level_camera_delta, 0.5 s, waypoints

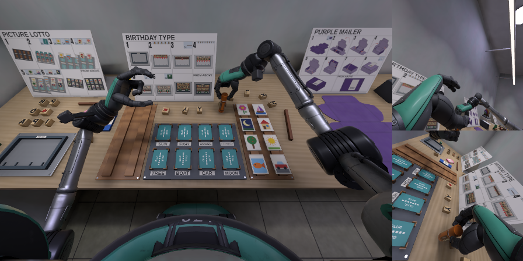R 125 389 457, 0 100 0, -94 0 34, 20, tips 15 28 124, 24 63 125, 6 62 125, -10 40 61, -21 40 56. L -144 250 327, 100 0 0, 0 64 -77, 66, tips 15 -6 124, 24 -87 126, 6 -87 126, -10 -40 66, -21 -39 59. Base. Head 0 48. Camera 493, 0 82 57, 100 0 0

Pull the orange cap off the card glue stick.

R485449481493507526485t501516495i499493498m500493498r500501496l500501496 L500500500500500500499t500500500i500500500m500500500r500500500l500500500 B500500500 E500500
